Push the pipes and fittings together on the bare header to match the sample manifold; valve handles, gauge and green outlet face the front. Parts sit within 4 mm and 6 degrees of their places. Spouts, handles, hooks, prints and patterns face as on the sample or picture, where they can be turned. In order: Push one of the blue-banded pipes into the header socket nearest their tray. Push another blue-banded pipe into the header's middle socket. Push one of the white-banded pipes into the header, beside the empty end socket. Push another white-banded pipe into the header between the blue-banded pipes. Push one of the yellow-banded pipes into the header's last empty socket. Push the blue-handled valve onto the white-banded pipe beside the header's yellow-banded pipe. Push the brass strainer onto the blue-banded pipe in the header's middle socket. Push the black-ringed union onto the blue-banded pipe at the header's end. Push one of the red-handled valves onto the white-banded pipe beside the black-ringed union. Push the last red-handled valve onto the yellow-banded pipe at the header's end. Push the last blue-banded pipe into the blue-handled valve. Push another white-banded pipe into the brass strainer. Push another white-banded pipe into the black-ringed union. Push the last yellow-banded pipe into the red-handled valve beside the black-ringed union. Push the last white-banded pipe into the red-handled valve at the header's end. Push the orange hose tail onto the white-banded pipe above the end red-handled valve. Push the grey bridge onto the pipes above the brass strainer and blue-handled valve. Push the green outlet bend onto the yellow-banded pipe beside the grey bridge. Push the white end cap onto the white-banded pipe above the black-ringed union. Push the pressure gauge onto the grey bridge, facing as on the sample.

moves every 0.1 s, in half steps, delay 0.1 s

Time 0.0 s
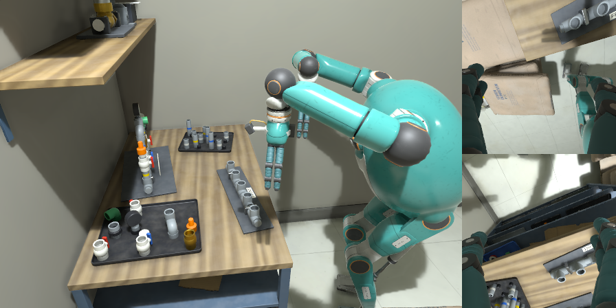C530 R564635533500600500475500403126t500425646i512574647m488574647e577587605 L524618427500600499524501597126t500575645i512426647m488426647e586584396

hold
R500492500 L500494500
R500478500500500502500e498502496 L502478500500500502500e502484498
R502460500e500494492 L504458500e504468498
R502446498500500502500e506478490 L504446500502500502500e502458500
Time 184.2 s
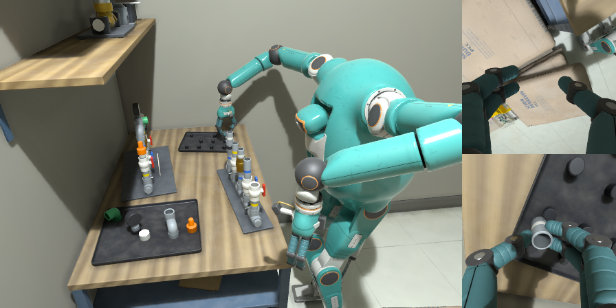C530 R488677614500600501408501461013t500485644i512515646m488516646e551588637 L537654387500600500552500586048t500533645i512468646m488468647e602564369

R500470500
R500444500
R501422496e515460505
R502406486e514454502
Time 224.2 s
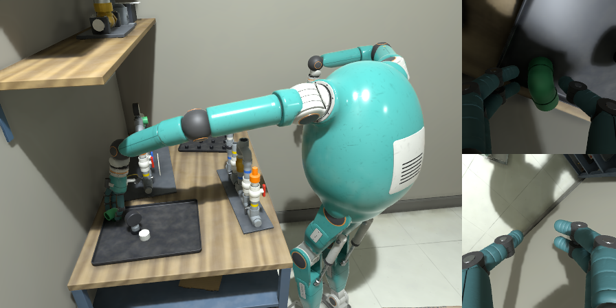C530 R594654623500600500420500560037t500472645i512526646m488526647e668585622 L389681464476595481560500420048t500533646i512468646m488468647e470597457

hold
Lt500496500i500504500m500505500
Lt500488500i500512500m500512500
Lt500488500m500512500
Lt500488500i500512500m500511500
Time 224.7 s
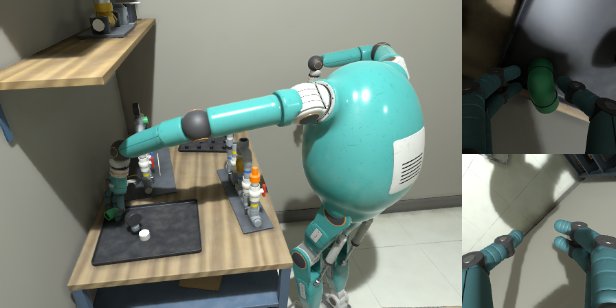C530 R594654623500600500420500560037t500472645i512526646m488526647e668585622 L389681464475595481560500420030t500524646i512477646m488477647e470597457

Lt500495500i500505500m500506500
Lt500494497i500505498m500504498
Lt500482492i500514495m500512495
Lt500472486i500522491m500520491
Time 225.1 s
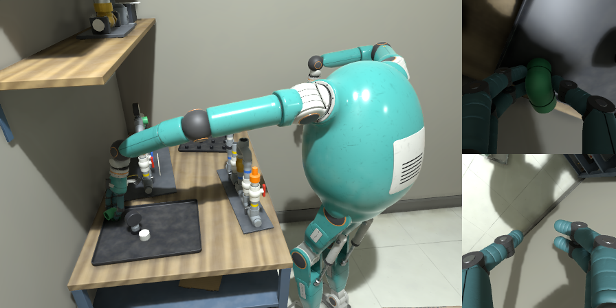C530 R594654623500600500420500560037t500472645i512526646m488526647e668585622 L389681464475595481560500420024t500521646i512478647m488482647e470597457

Lt500477489i500519492m500516493
Lt500479491i500518493m500515494
Lt500480491
hold
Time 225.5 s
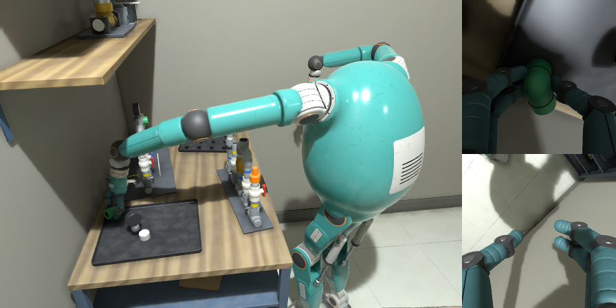C530 R594654623500600500420500560037t500472645i512526646m488526647e668585622 L389681464475595481560500420022t500519644i512478646m488483646e470597457

hold
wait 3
L500498500
L500488500
L500472500
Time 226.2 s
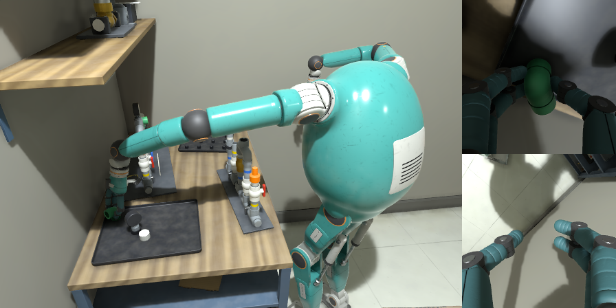C530 R594654623500600500420500560037t500472645i512526646m488526647e668585622 L389680464475595481560500420022t500519644i512478646m488483646e470596456

L500450500
L502436500
L509438503500508500500
L519450507500520500500
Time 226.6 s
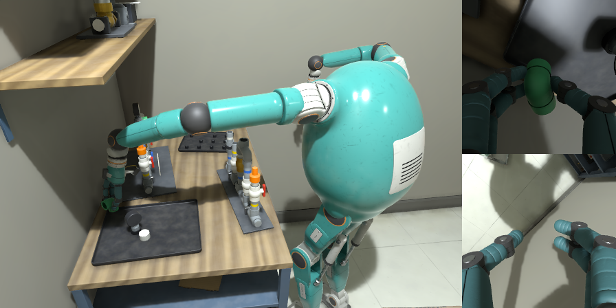C530 R594654623500600500420500560037t500472645i512526646m488526647e668585622 L390668465475595482558500419022t500519644i512478646m488483646e471588452

L537460515500538500500
L556464522500554500500
L569464526500566500500t500479491i500520492m500516494
L573464529500574498500t500476489i500523491m500518493
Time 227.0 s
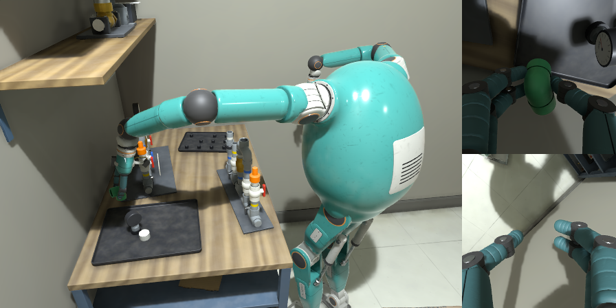C530 R594654623500600500420500560037t500472645i512526646m488526647e668585622 L403658470468595494516499401022t500519644i512478646m488483646e477574439

L574462531500576498500t500473486i500525489m500520491
L574462531502576498500t500471486i500526489m500521491
L574460531502576498500
L574458531502578500500t500472486
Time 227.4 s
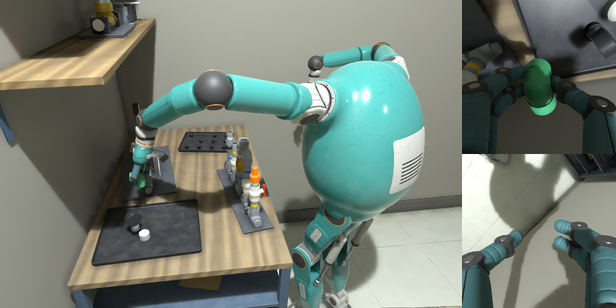C530 R594654623500600500420500560037t500472645i512526646m488526647e668585622 L417651477470595510466499406021t500519644i512479646m488483646e487560431

L572458533502576500500e538468472
L572458533500576498500
L572456533500578498500
L570454532500578500500
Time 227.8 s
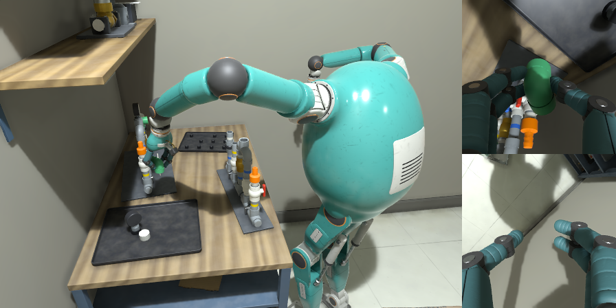C530 R594654623500600500420500560037t500472645i512526646m488526647e668585622 L434641484481595524420499440021t500519644i512479646m488483646e495554425

L570456534500576500500
L572456533500576498500
L572456533500578498500
L572456533502578500500e502510490
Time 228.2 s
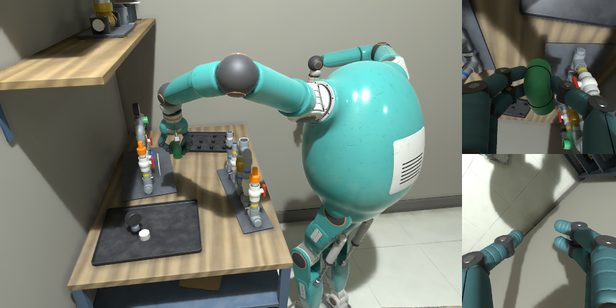C530 R594654623500600500420500560037t500472645i512526646m488526647e668585622 L450632491497595530400499494021t500519644i512479646m488483646e499552422

L570458536502578500500
L570462536500578500500t500474488i500525490m500519492
L572474535500576498500t500480491i500520492m500515494
L572480535500576498500t500481492m500514495
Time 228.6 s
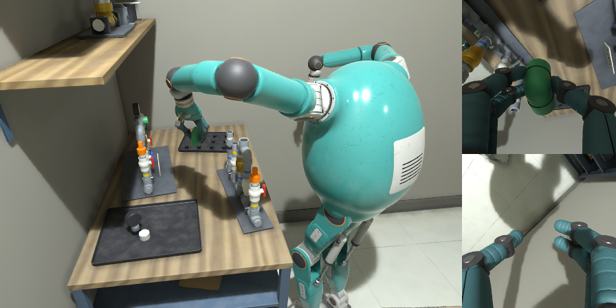C530 R594654623500600500420500560037t500472645i512526646m488526647e668585622 L466624499515595526414499551021t500519644i512479646m488483646e497554422

L570492534500576500500
L572504535500578500500
L572514535500576498500
L572520535502574498500
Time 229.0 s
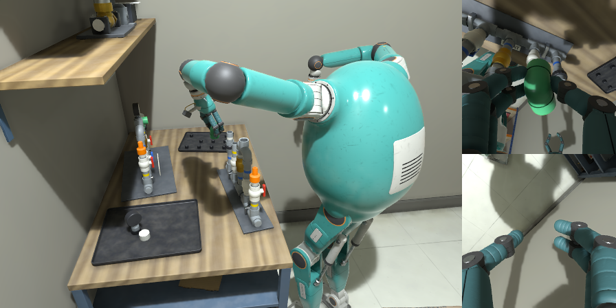C530 R594654623500600500420500560037t500472645i512526646m488526647e668585622 L483624506527595513456500590022t500520645i512479646m488483646e489558429

L568522532502570500500
L561522529500562500500
L544518522500546498500
L526512514500528498500
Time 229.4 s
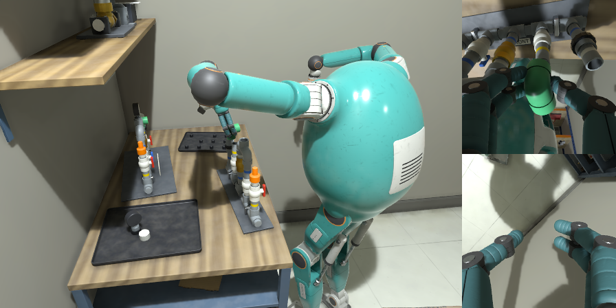C530 R594654623500600500420500560037t500472645i512526646m488526647e668585622 L495629512531595499501500600022t500520645i512479646m488483646e480564439

L513506506500512500500
hold
hold
hold
L500508500499500504500
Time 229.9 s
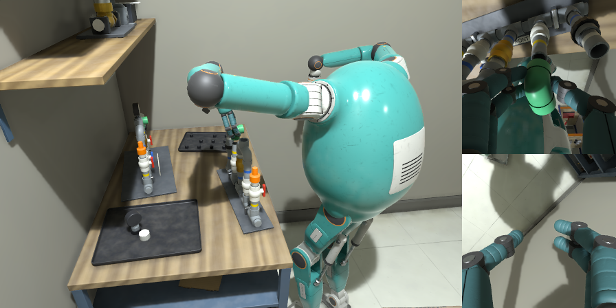C530 R594654623500600500420500560037t500472645i512526646m488526647e668585622 L497630513531595498507500600022t500520645i512479646m488483646e479565441

L500516502495500509500
L501518504491500509500
L501518504491502509500
L500516502
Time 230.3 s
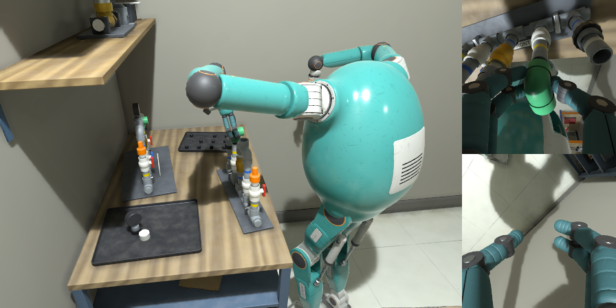C530 R594654623500600500420500560037t500472645i512526646m488526647e668585622 L497633513524597493507506600022t500520645i512479646m488483646e477567444

L502514500
L502514498
L502516498
L502518500t500479491i500521491m500515494
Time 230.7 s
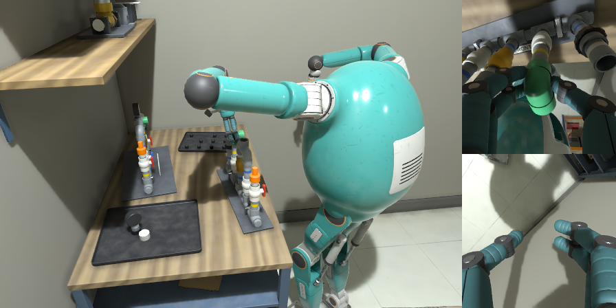C530 R594654623500600500420500560037t500472645i512526646m488526647e668585622 L497636513523597492507506600022t500520645i512479646m488483646e476568445

L504522499t500476489i500523490m500517493
L504526497t500473487i500526489m500520492
L504526497t500472486i500527489
L502522498t500471485i500524491m500521491
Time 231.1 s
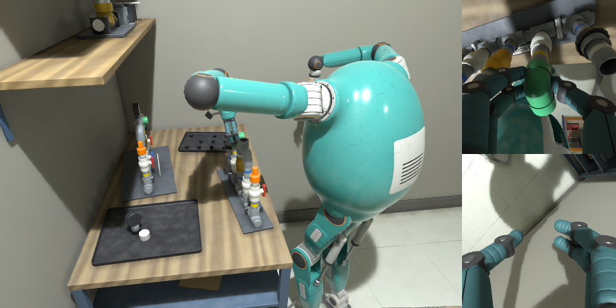C530 R594654623500600500420500560037t500472645i512526646m488526647e668585622 L498638513523597493507506600021t500519644i512479645m488483645e476569445

hold
hold
hold
L502512498498500500500
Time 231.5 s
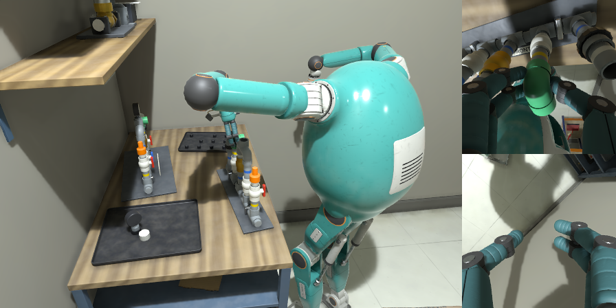C530 R594654623500600500420500560037t500472645i512526646m488526647e668585622 L498639513523597492507506600021t500519644i512478645m488483645e476569445

L502514498
L500516498498500498500
L500518498
hold
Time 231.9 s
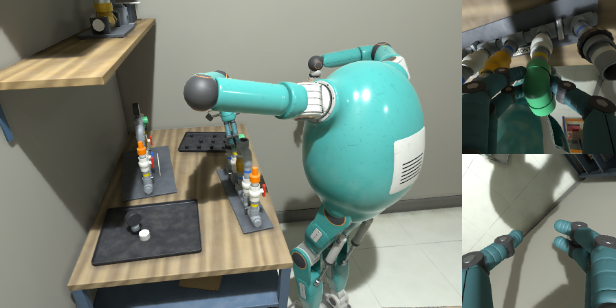C530 R594654623500600500420500560037t500472645i512526646m488526647e668585622 L498640514523597491507507599021t500518644i512478645m488483646e475569446

hold
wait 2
L500510498t500485494i500513496m500511496
L500506500t500500499i500501500m500501500
L498504500t500501500i500499500m500499500
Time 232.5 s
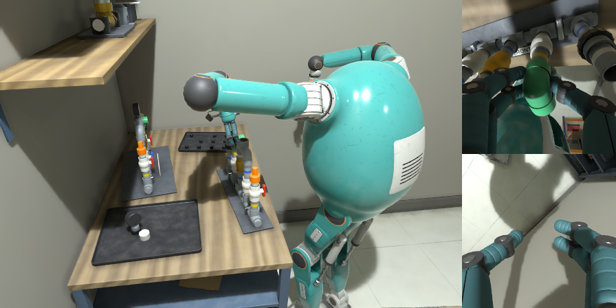C530 R594654623500600500420500560037t500472645i512526646m488526647e668585622 L498640514523597491507507599022t500519644i512477646m488482646e475569446

L498502500t500502500i500498500m500498500
Lt500503500i500497500m500497500
L500500500t500509501i500492500m500490500
L500490500t500512501i500489500m500487500
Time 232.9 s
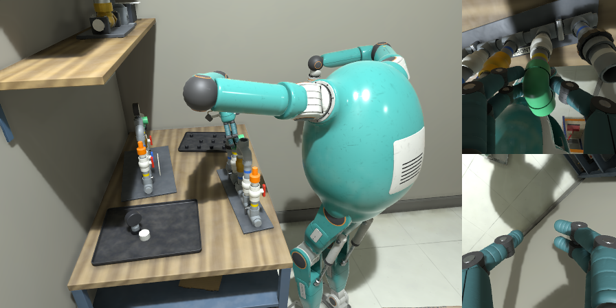C530 R594654623500600500420500560037t500472645i512526646m488526647e668585622 L497640514523597491507508599035t500526644i512471646m488475646e475570446

L500474500t500509501i500494500m500490500
L499450506500500502500t500505501i500499501m500495501
L497430519501500504500e500480512
L495422543503500508500
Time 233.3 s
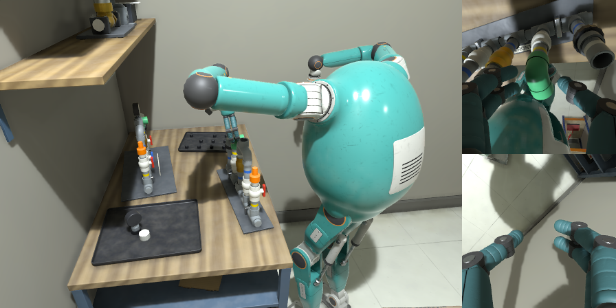C530 R594654623500600500420500560037t500472645i512526646m488526647e668585622 L497630515522597492507507600048t500533645i512467647m488467647e476567447

L490424568504500512500m500501500
L488446591505500517500
L488468603507500519500
L489486599507500519500
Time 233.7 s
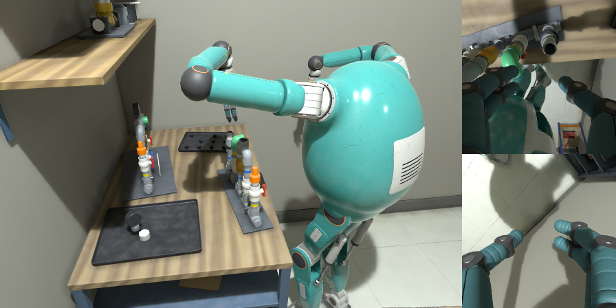C530 R594654623500600500420500560037t500472645i512526646m488526647e668585622 L494617537509600497506503600048t500533645i512468647m488468647e471567465

L489496585507500517500
L491500560506500513500
L496500537505500507500
L498502516503500504500
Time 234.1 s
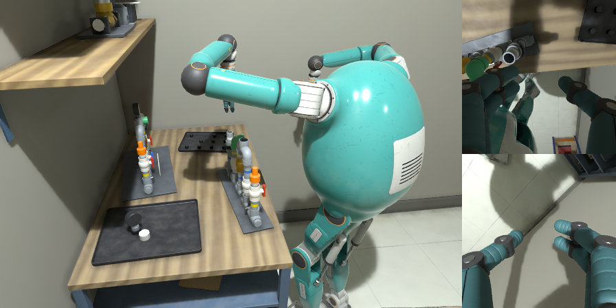C530 R594654623500600500420500560037t500472645i512526646m488526647e668585622 L492616548501600500506500600048t500533645i512468647m488468647e470569478

L499502504
hold
L500500500
B500500501
B500500511
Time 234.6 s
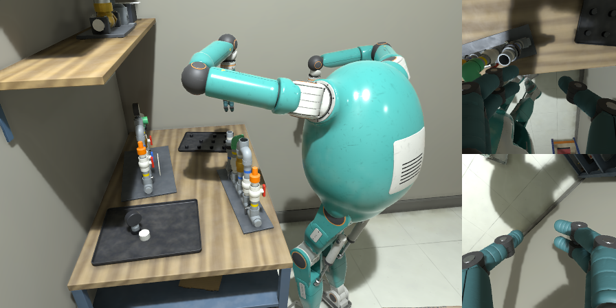C530 R594654623500600500420500560037t500472645i512526646m488526647e668585622 L492616549500600500506500600048t500533645i512468647m488468647e470569479

B500499528
B500499544
B500499554
B500499557
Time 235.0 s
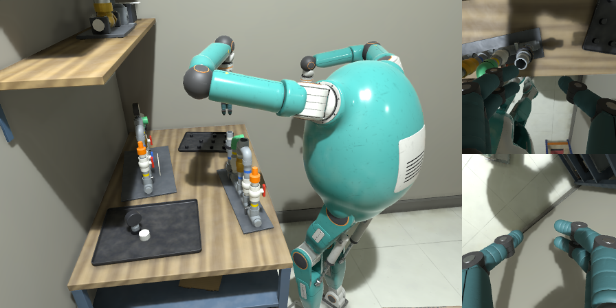C530 R580654621500600500414500550037t500472645i512526646m488526647e654585629 L488616536500600500494500600048t500533645i512468647m488468647e474569464

B500499551
B501499537
B501499518
hold
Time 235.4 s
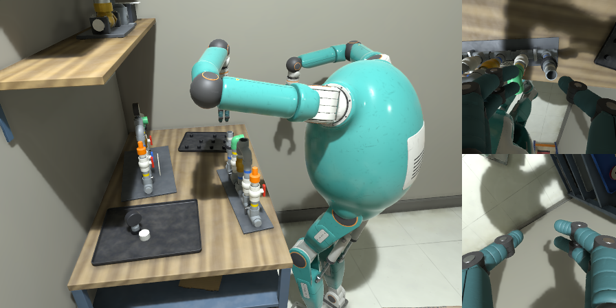C530 R567654619500600500408500540037t500472645i512526646m488526647e639585635 L485616523500600501482499598048t500533645i512468647m488468647e480569449

hold
hold
hold
hold
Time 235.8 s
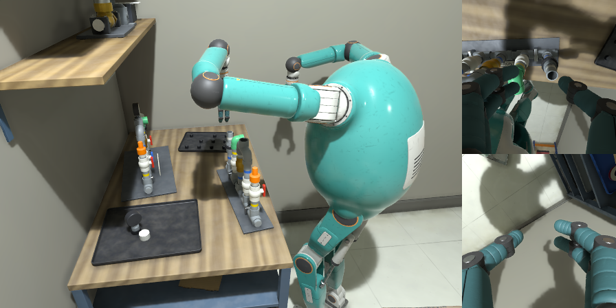C530 R567654619500600500408500540037t500472645i512526646m488526647e639585635 L485616523500600500483500598048t500533645i512468647m488468647e480569450

hold
hold
E501498
E501497
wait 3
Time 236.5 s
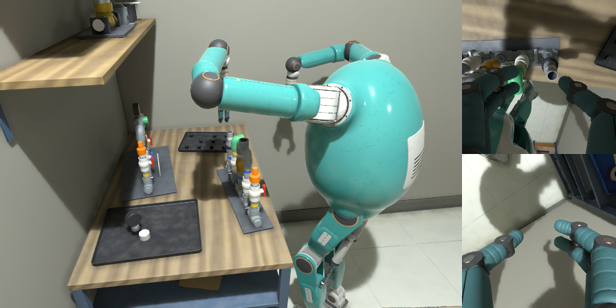C530 R567654619500600500408500540037t500472645i512526646m488526647e639585635 L485616523500600500483500598048t500533645i512468647m488468647e480569450

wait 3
L498500498
L491500489500502500500
L480500476500506500500
L464500453500510500500
L446500431500514500500
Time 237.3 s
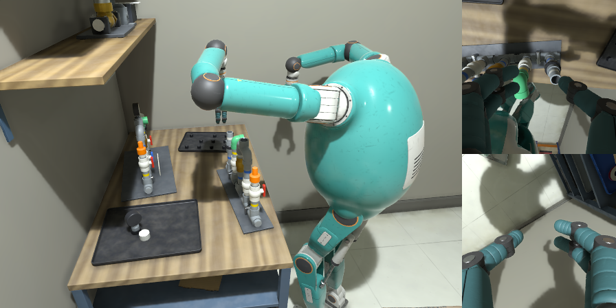C530 R567654619500600500408500540037t500472645i512526646m488526647e639585635 L479616515500600500488500599048t500533645i512468647m488468647e481569444

L435500418500518500500
L429500412502520500500
L429502412502520500500
L429506412500520500500
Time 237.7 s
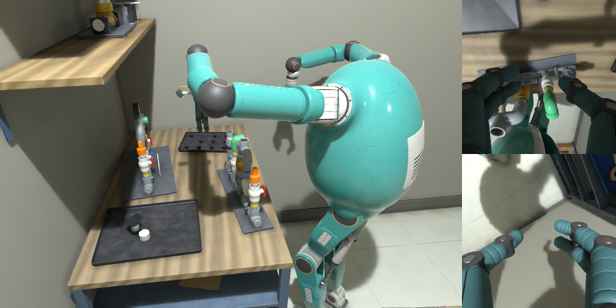C530 R567654619500600500408500540037t500472645i512526646m488526647e639585635 L466617498500600501501499600048t500533645i512468647m488468647e488568428

L427522410500520500500
L427542410500520502500
L427564410500520502500
L427582410500520502500
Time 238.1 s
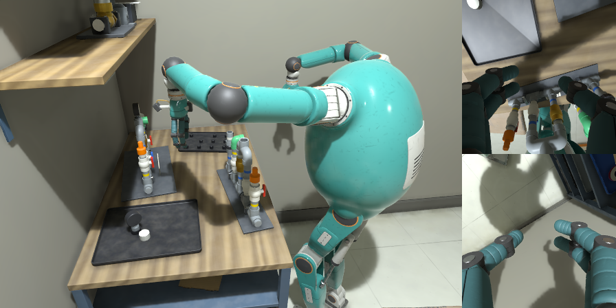C530 R567654619500600500408500540037t500472645i512526646m488526647e639585635 L450625478501600501516499599048t500533645i512468647m488468647e494568418

L427590410500520502500
L429592410500520502500
L429592410500520502500e492520501
Re500502500 L429590412500520502500e483528513
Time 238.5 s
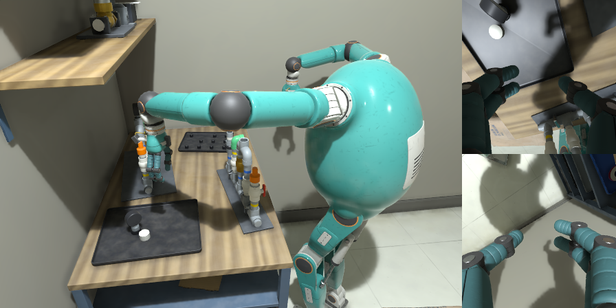C530 R567654619500600500408500540037t500472645i512526646m488526647e639585635 L434645458501600500531499595048t500533645i512468647m488468647e494571417

L433586418500520502500
L440576425500518502500
L458560448500512502500
L474534470500508502500
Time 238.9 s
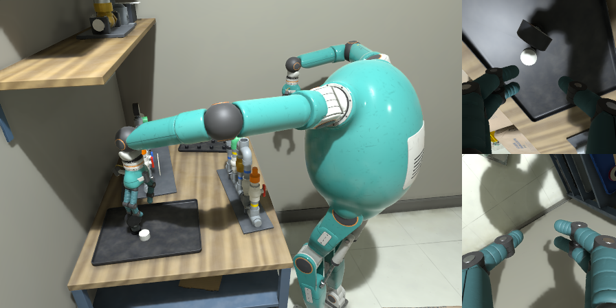C530 R567654619500600500408500540037t500472645i512526646m488526647e639585635 L421662442501600500542499591048t500533645i512468647m488468647e489581421

L489514487
L496504498
hold
hold
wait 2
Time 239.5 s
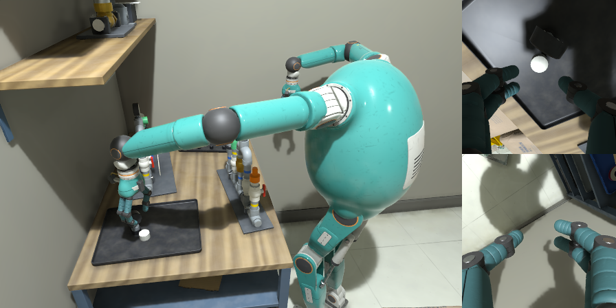C530 R567654619500600500408500540037t500472645i512526646m488526647e639585635 L420663440500600500544500590048t500533645i512468647m488468647e488582422

L502506500
L504516500
L506530501
L506540499
L504548498
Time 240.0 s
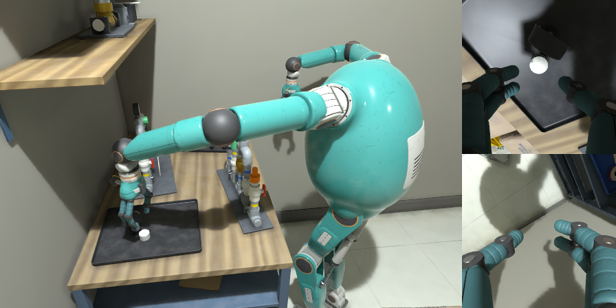C530 R567654619500600500408500540037t500472645i512526646m488526647e639585635 L421668440500600500544500590048t500533645i512468647m488468647e488585422

L502552498500500502500
L502550500
L500544500
L500532500
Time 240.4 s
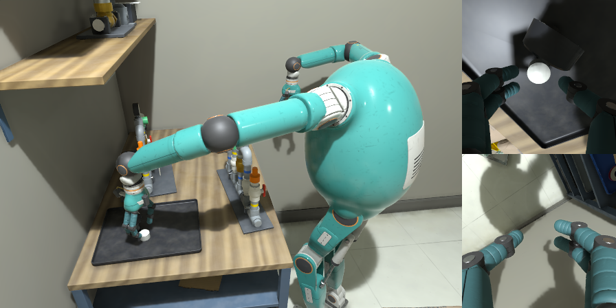C530 R567654619500600500408500540037t500472645i512526646m488526647e639585635 L421679440500600500544500590048t500533645i512468647m488468647e487590424

L500520500
L500510500
hold
hold
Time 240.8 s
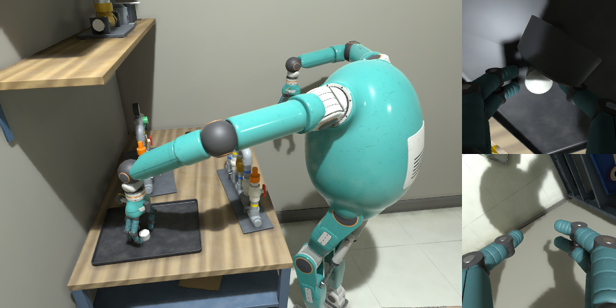C530 R567654619500600500408500540037t500472645i512526646m488526647e639585635 L421683440500600500544500590048t500533645i512468647m488468647e487592425

hold
Lt500492500i500509500m500509500
Lt500488500i500512500m500512500
Lt500488500i500512500m500513500
Lt500497499i500503499m500503499
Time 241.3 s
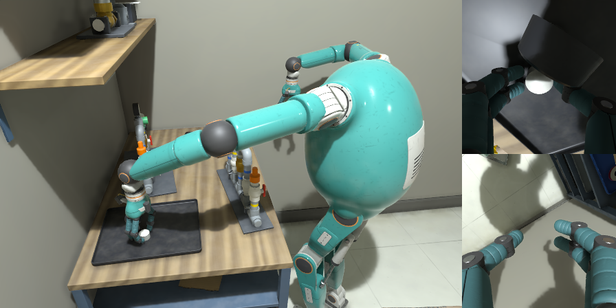C530 R567654619500600500408500540037t500472645i512526646m488526647e639585635 L421683440500600500544500590028t500523646i512477647m488478647e487592425

Lt500488496i500510497m500509497
Lt500478491i500517494m500516494
Lt500472487i500522492m500521492
Li500522491
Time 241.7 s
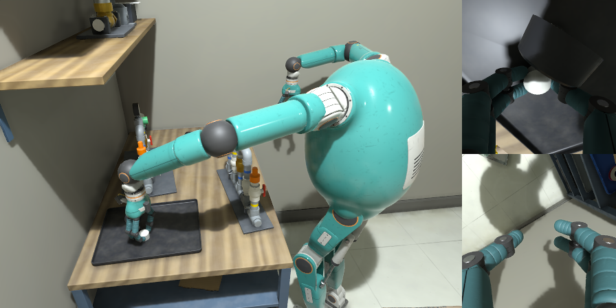C530 R567654619500600500408500540037t500472645i512526646m488526647e639585635 L421683440500600500544500590024t500520645i512479646m488480646e487592425

Lt500473487i500523491m500523491
Lt500472487i500524491
Lt500472486i500524490
Li500525490m500524490
Lt500471485
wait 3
L500492500
L500480500
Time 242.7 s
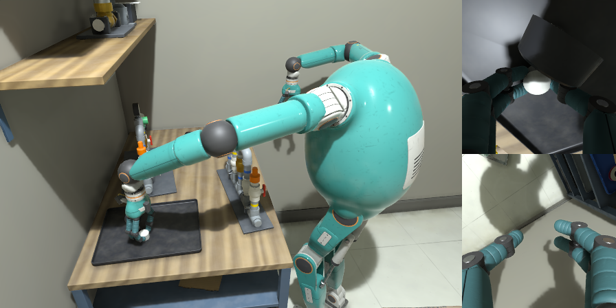C530 R567654619500600500408500540037t500472645i512526646m488526647e639585635 L421682440500600500544500590023t500520644i512480646m488480646e487592424

L500458500
L500432500
L508412505
L521400512
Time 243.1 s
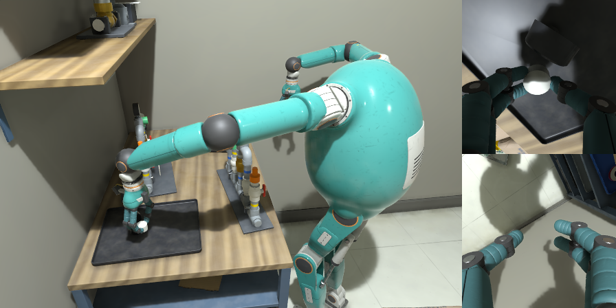C530 R567654619500600500408500540037t500472645i512526646m488526647e639585635 L422669440499600500544500590023t500520644i512480646m488480646e489584421

L542396526
L567396542500500498500
L584396555
L593396564
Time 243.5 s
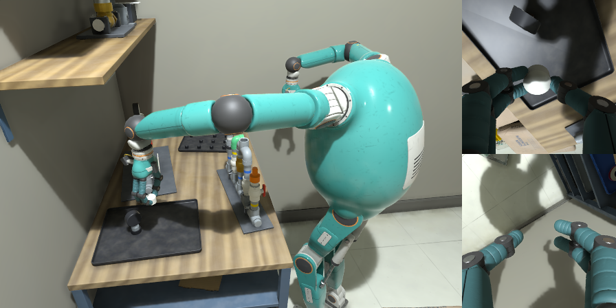C530 R567654619500600500408500540037t500472645i512526646m488526647e639585635 L438643451499600500544501590023t500520644i512480646m488480646e498568413

L594404572
L590420576
L586442579
L581468583500500496500
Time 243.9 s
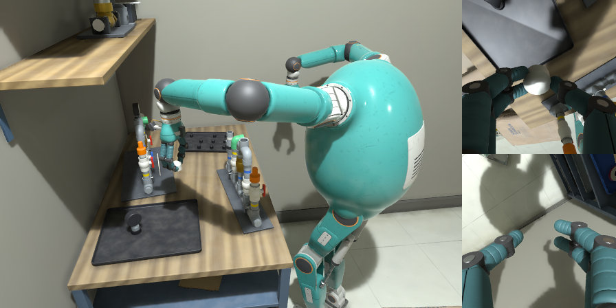C530 R567654619500600500408500540037t500472645i512526646m488526647e639585635 L455628465498600500544501590023t500520644i512480646m488480646e504561409

L577488587
L573498588
L569500592
L564500594e449524552
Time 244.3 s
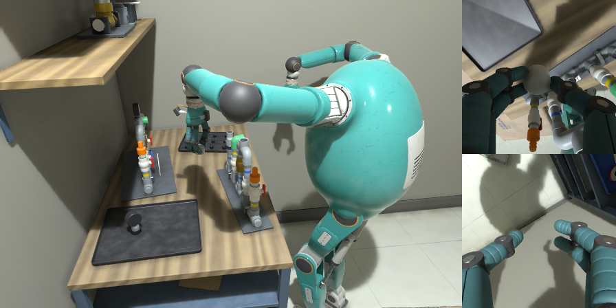C530 R567654619500600500408500540037t500472645i512526646m488526647e639585635 L471626485499600500544501590023t500520644i512480646m488480646e497565415

L558500597
L554500601500500500500
L552502603
L547500604
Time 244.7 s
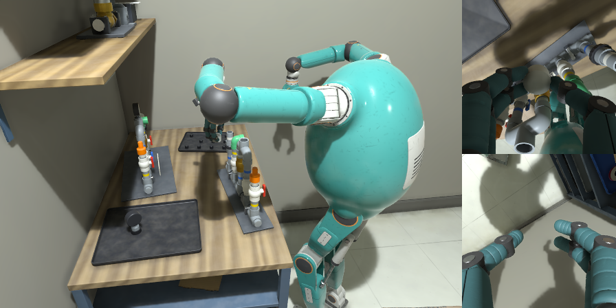C530 R567654619500600500408500540037t500472645i512526646m488526647e639585635 L483627507499600500544500590023t500520644i512480646m488480646e484572433

L541500604e461520611
L538500602
L527500583500502500500
L517500556
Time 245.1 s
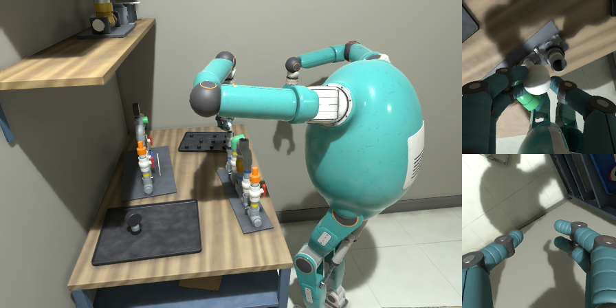C530 R567654619500600500408500540037t500472645i512526646m488526647e639585635 L492627530500600500544500590023t500520644i512480646m488480646e478576456

L510500529
L503500510
hold
hold
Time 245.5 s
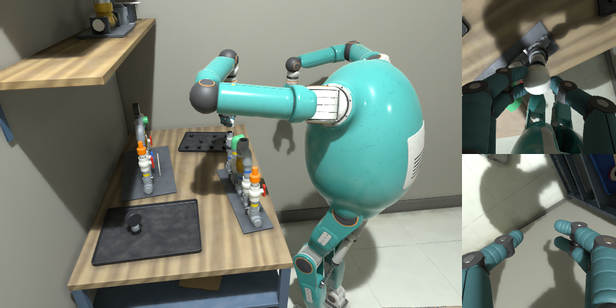C530 R567654619500600500408500540037t500472645i512526646m488526647e639585635 L492627532500600500544500590023t500520644i512480646m488480646e477577460

L498512500502498502500
L498522500502498504500
L500526500501500506500
L500524500
